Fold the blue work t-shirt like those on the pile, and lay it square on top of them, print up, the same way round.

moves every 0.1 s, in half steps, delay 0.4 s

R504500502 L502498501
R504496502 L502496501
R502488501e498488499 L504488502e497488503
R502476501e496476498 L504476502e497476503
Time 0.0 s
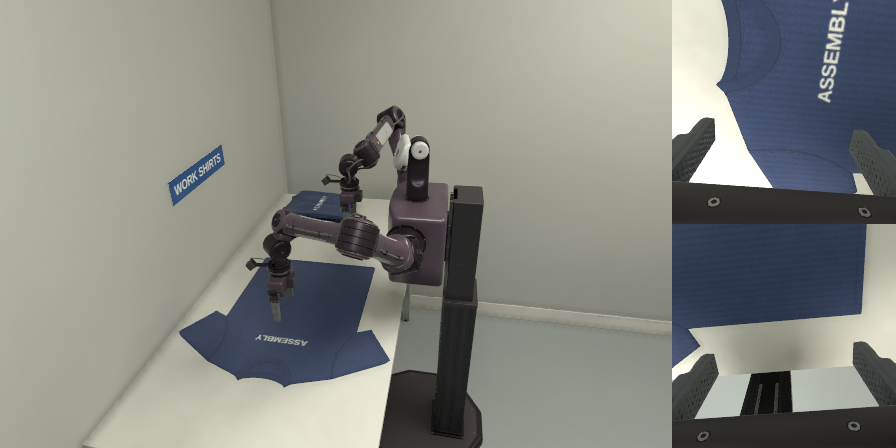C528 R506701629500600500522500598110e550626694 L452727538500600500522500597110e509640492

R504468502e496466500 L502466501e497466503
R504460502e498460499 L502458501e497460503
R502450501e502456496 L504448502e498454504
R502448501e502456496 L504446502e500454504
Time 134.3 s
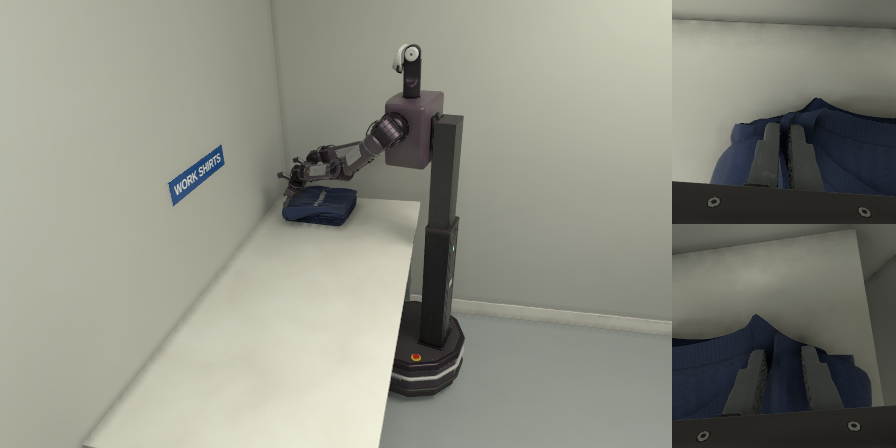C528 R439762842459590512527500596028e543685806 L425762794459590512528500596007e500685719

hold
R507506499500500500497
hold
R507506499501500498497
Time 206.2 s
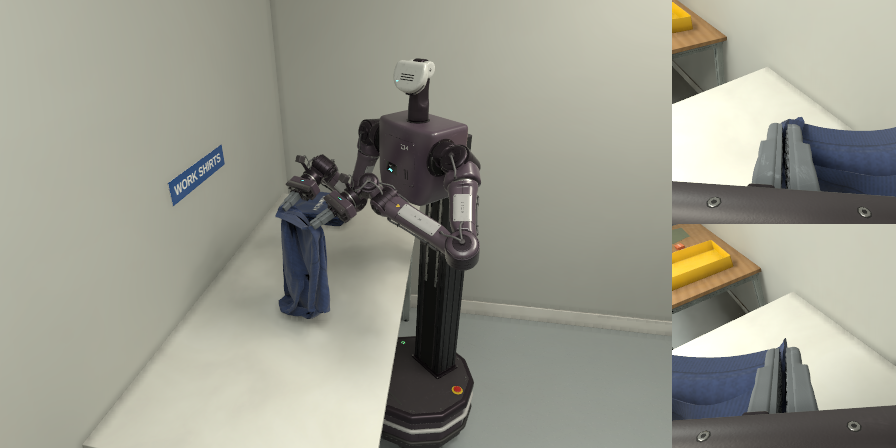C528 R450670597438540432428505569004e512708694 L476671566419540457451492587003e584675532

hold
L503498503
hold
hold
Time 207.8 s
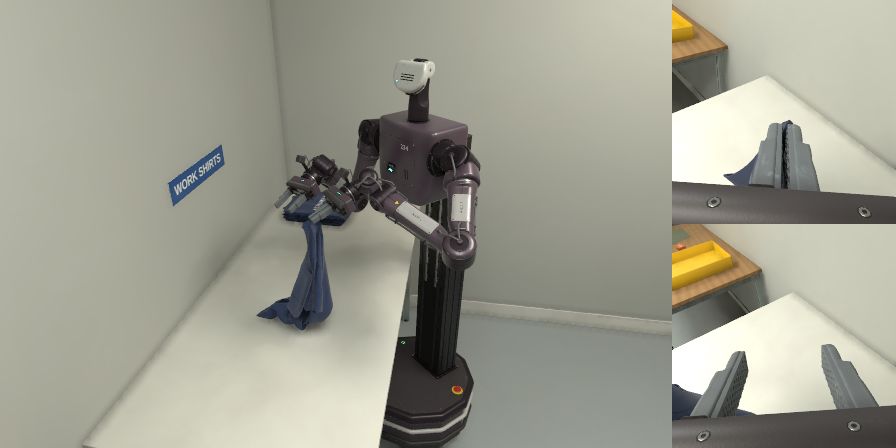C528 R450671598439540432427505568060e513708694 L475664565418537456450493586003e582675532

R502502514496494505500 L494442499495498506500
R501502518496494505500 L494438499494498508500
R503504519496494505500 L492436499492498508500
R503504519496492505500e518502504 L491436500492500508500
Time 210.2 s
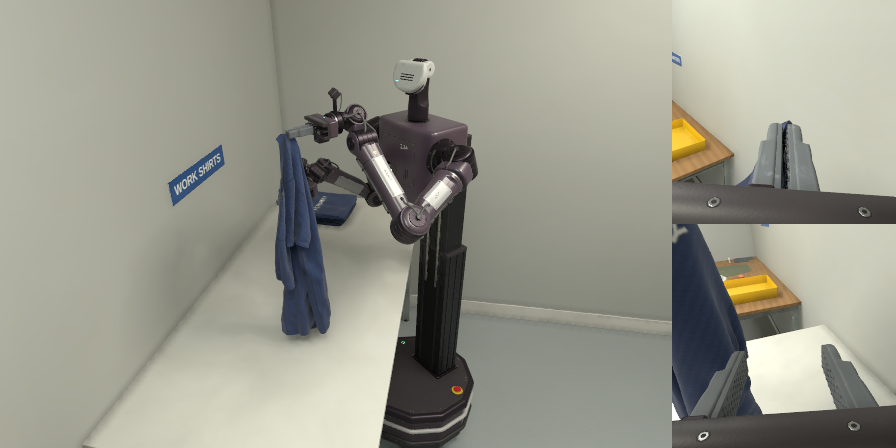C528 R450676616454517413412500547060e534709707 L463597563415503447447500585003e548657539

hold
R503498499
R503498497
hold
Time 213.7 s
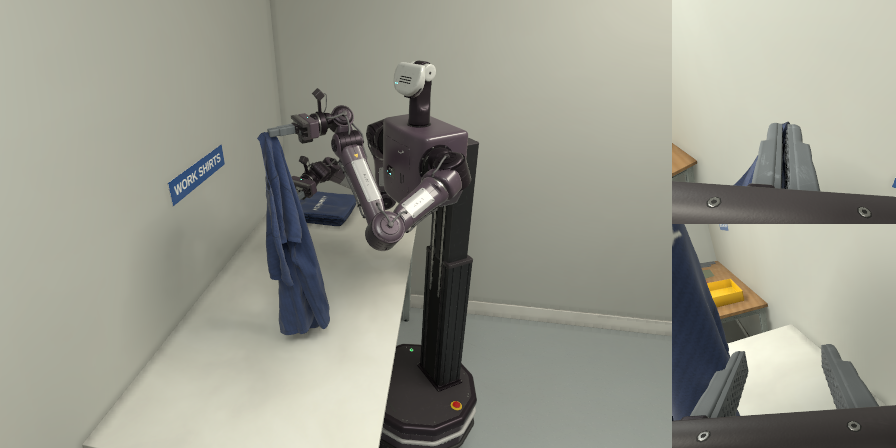C528 R445675624438517424423500563060e543709699 L448597569407503464464500593003e529658532

B505509482
B501504490
B500508484
B502518468
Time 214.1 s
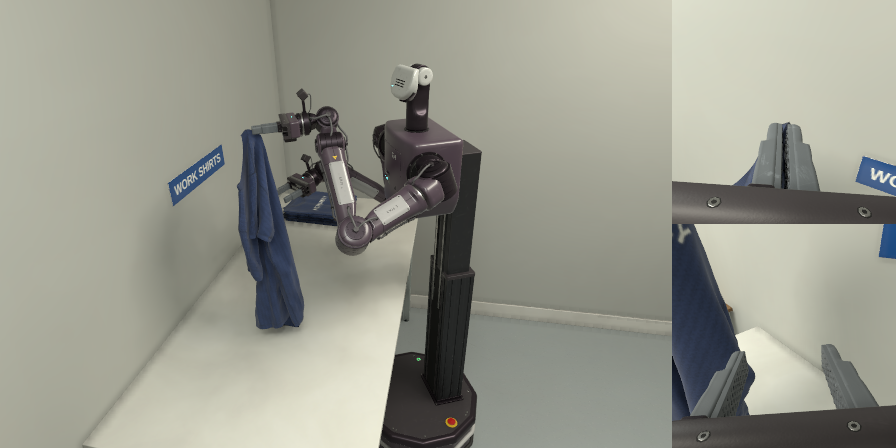C528 R442676632426518435434500575060e553709689 L436597578402503480480500598003e508657527

B504527452
B505533441
B505536435
B505537433
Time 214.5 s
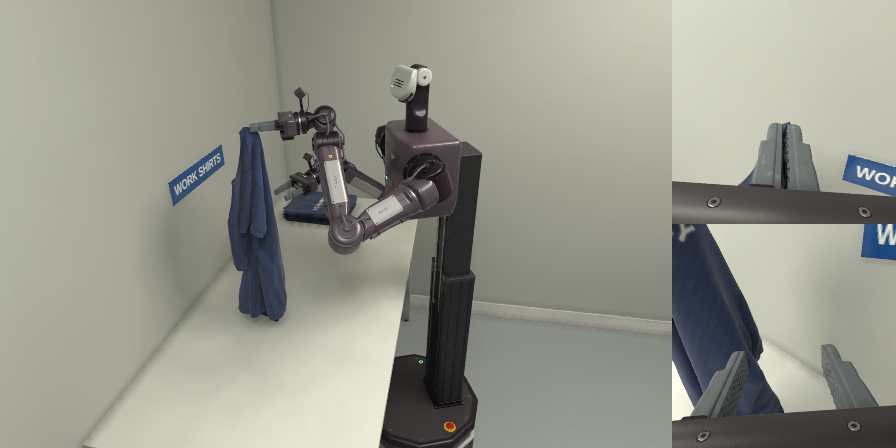C528 R443675637422517439438500579060e556709686 L434597584401503486486501599003e503657527

B505535435
B505532441
B504526452
B503518466
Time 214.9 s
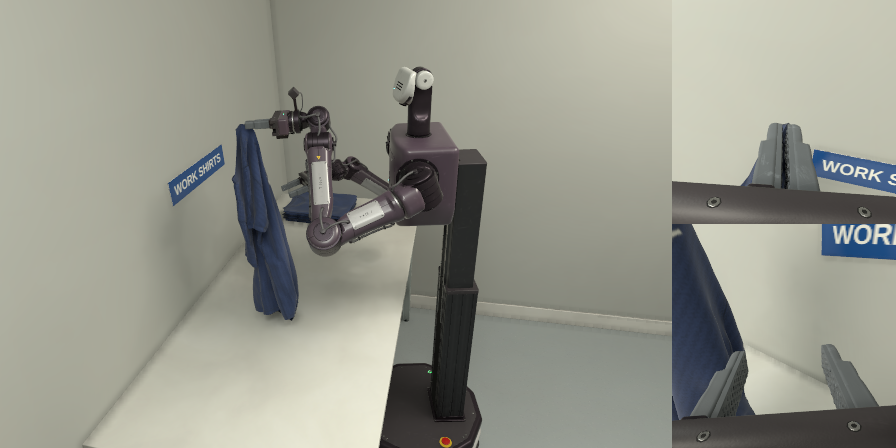C528 R448675644413517455454500589060e567709674 L429597593400503504504500600003e488658527

B501509483
hold
hold
hold
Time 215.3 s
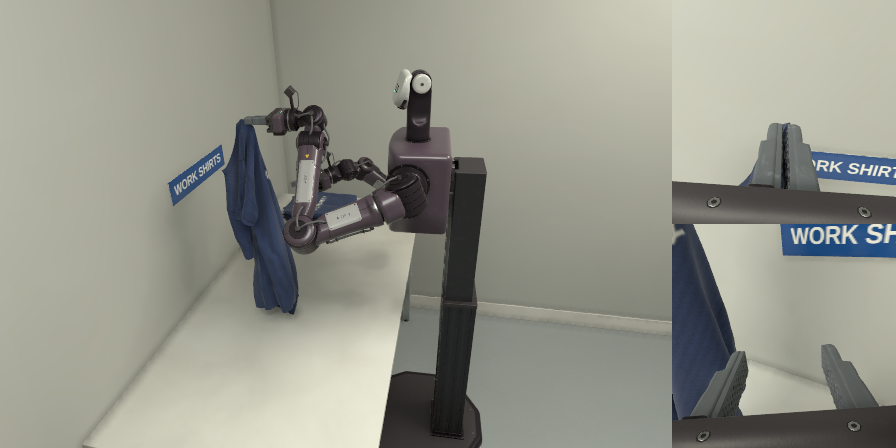C528 R454675652406517470469500595060e577709661 L427597605402503521521500598003e473657529

hold
hold
hold
hold
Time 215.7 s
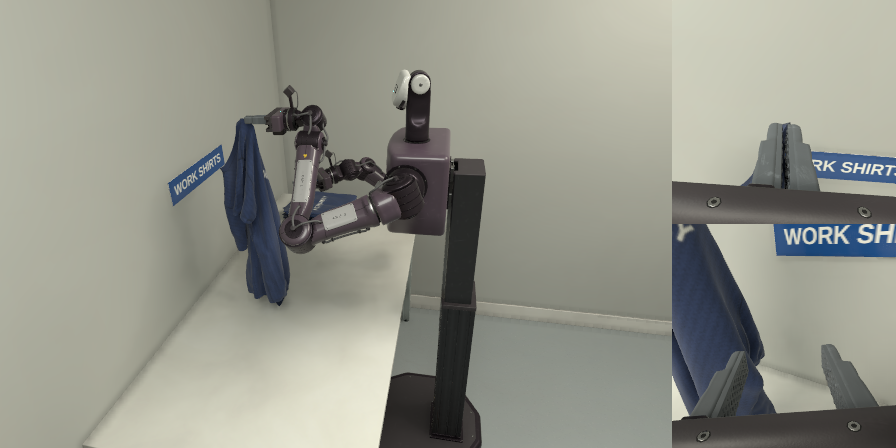C528 R455675653406517471471500596060e579709658 L427597606403503522522500597003e470657530

hold
hold
hold
hold
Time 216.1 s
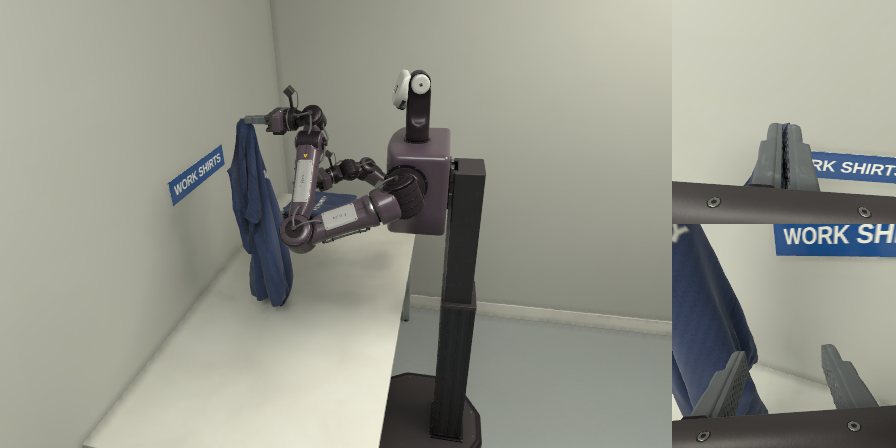C528 R455675653406517471471500596060e579709658 L427597606403503522522500597003e470657530

hold
hold
hold
hold
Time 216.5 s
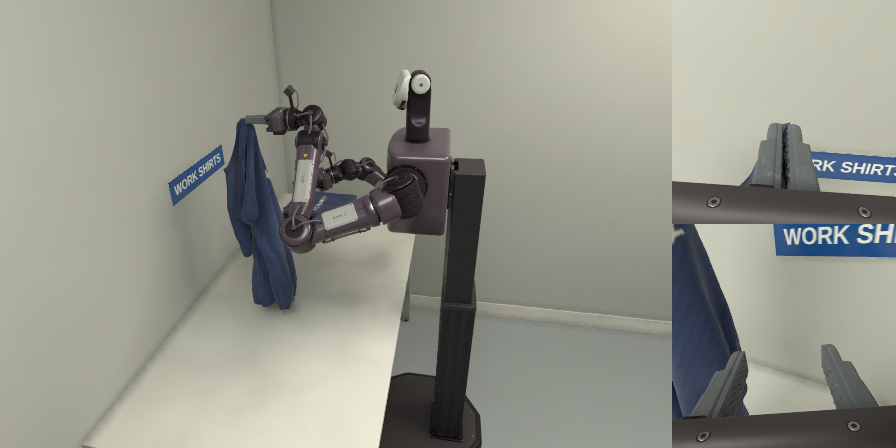C528 R455675653406517471471500596060e579709658 L427597606403503522522500597003e470657530

hold
hold
hold
hold
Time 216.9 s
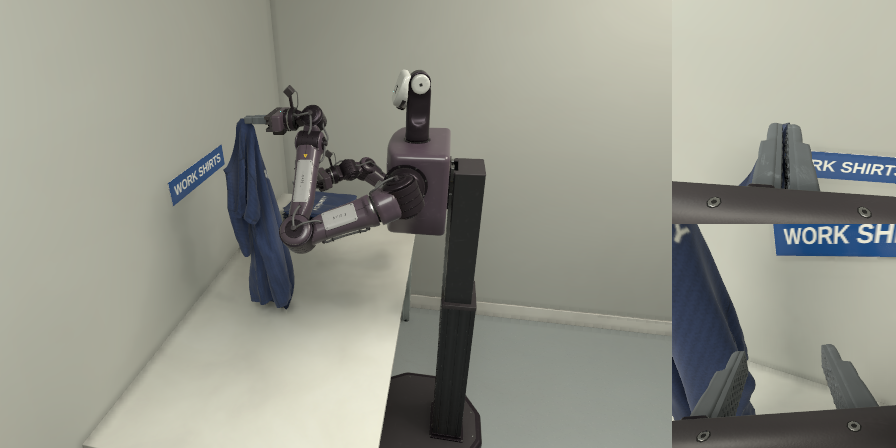C528 R455675653406517471471500596060e579709658 L427597606403503522522500597003e470657530

hold
hold
hold
hold
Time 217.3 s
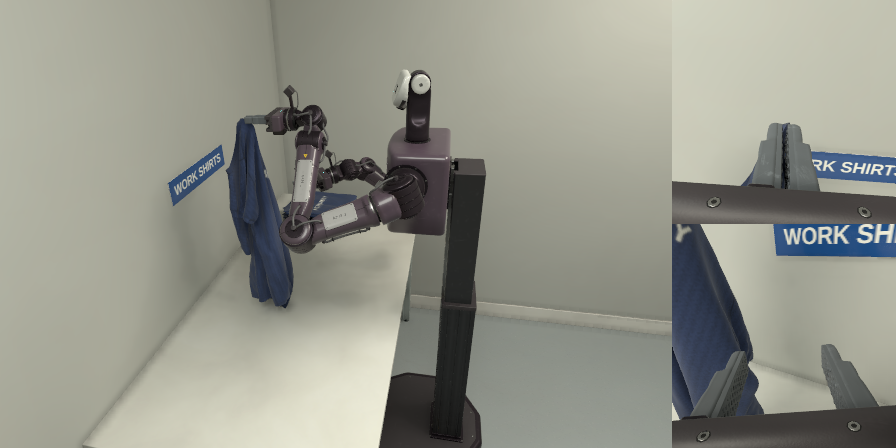C528 R455675653406517471471500596060e579709658 L427597606403503522522500597003e470657530

hold
hold
hold
hold
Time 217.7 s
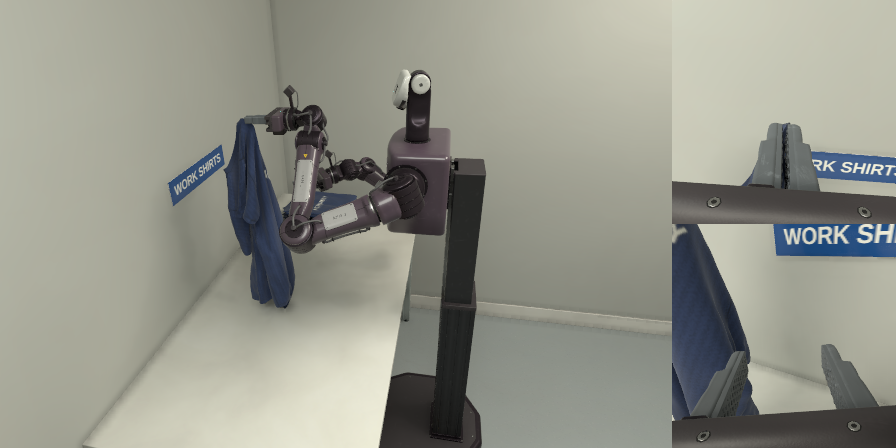C528 R455675653406517471471500596060e579709658 L427597606403503522522500597003e470657530

hold
hold
hold
hold
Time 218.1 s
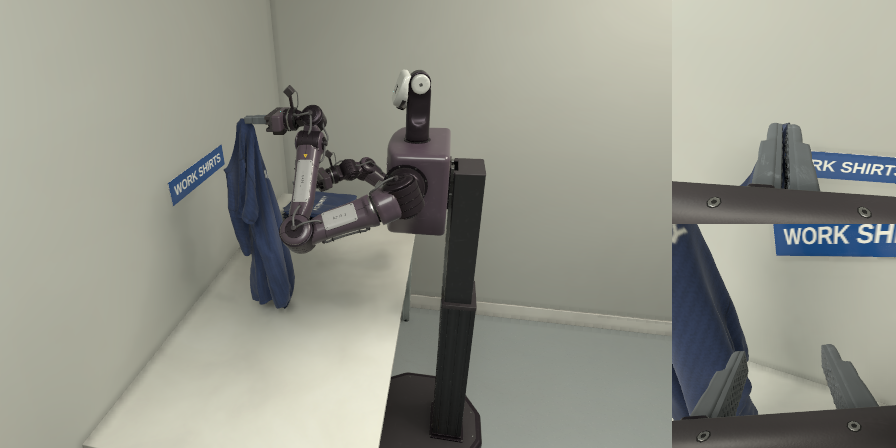C528 R455675653406517471471500596060e579709658 L427597606403503522522500597003e470657530

hold
hold
hold
hold
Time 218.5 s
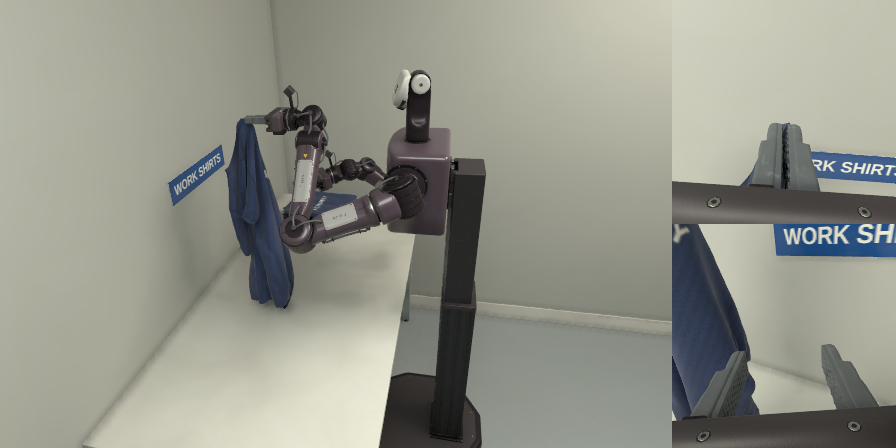C528 R455675653406517471471500596060e579709658 L427597606403503522522500597003e470657530

hold
hold
hold
hold
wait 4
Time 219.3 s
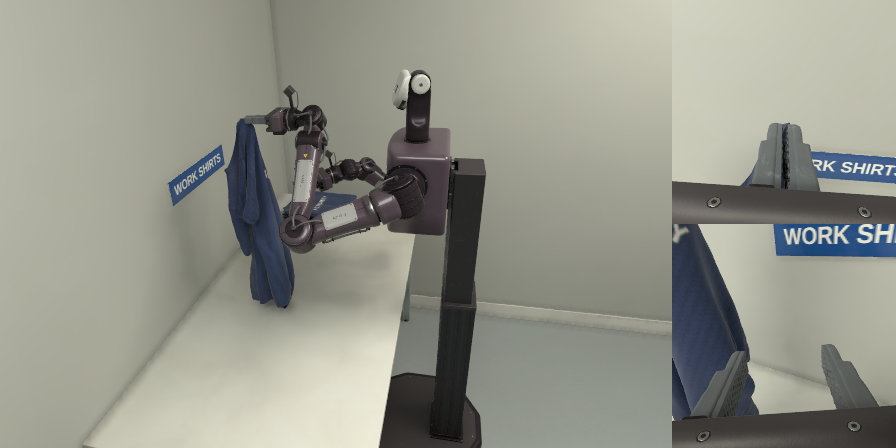C528 R455675653406517471471500596060e579709658 L427597606403503522522500597003e470657530

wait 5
Le503512508
Le504518515
Le504518519
Le504516519
Le504514521
Le503510523
Le502508525
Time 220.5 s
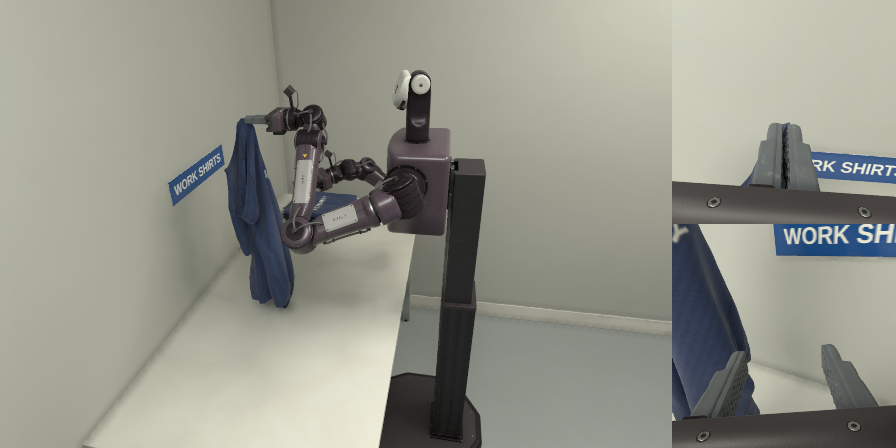C528 R455675653406517471471500596060e579709658 L427597606403503522522500598003e471659532

Le504506526
Le503504528
Le502502529
Le503500532
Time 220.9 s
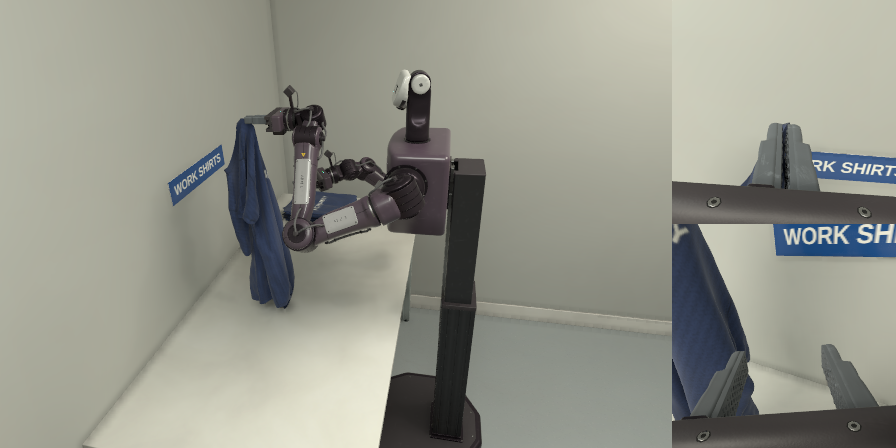C528 R455675653406517471471500596060e579709658 L427597606403503522522500597003e472662536

R504500502 L503500497e503500528
R509504509502500496500 L502508486
R512510516503500493500 L500516476499498497500
R514512522504500491500 L499522469
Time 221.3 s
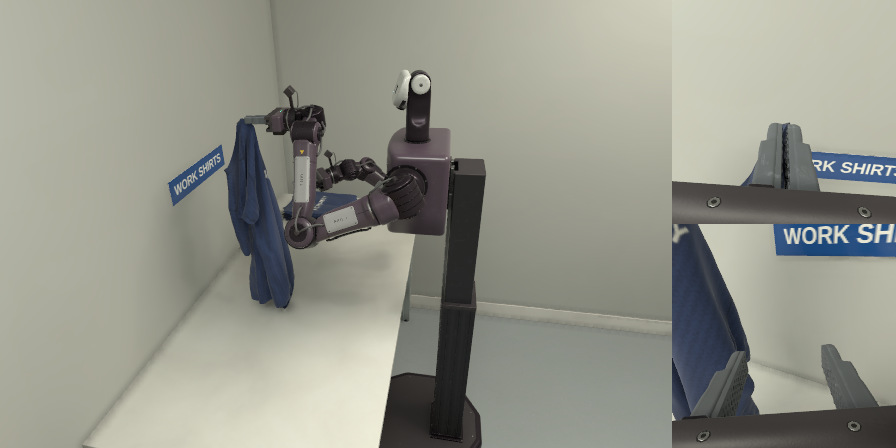C528 R455676653406517471471500596060e579709658 L427597606403503522522500597003e472663543

R517516525503500488500 L498528464499498497500
R520518529503500488500 L496532459500498496500
R521518531503500488500 L496536455
R522520534504500486500 L496538450499498497500
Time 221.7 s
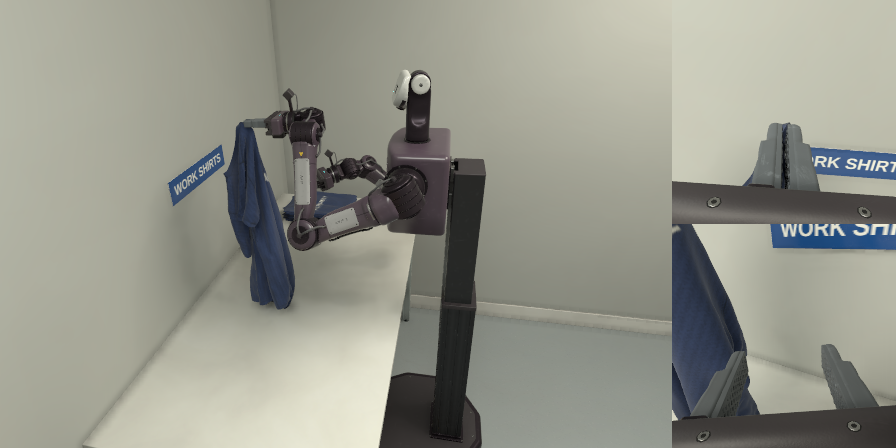C528 R457677656406521472471500596060e579708661 L427600603402504522522500598003e474666546

R522522534505500485500 L495540447500498496500
R523524537505500483500 L494542445500498496500
R526524540505500483500 L495544443500498496500
R525524542505500485500e516472549 L495546438500496496500e537540477
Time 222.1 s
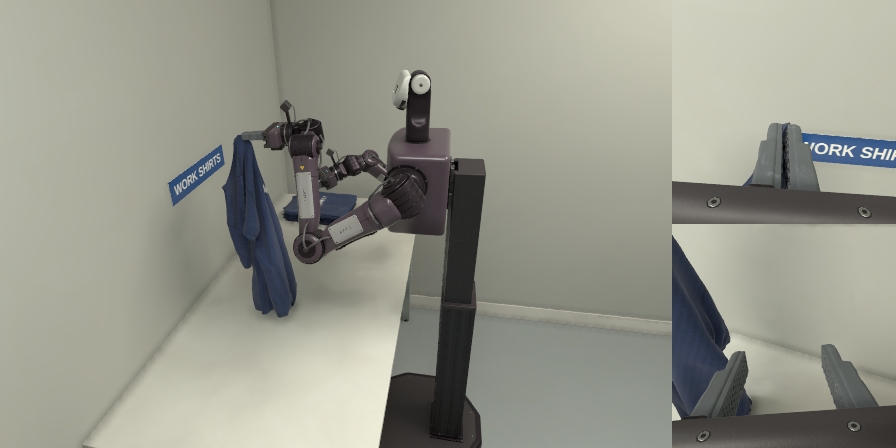C528 R461681663409530472471500596060e581706668 L425608595402507521521500598003e478674542

R527526543505500483500e525462557 L495548437498496495500e537538477
R529526543505500483500e527454562 L495548437498498495500
R528526541505500483500e527452558 L495548437501498494500
R528526541505500483500e524450554 L494548436499496493500
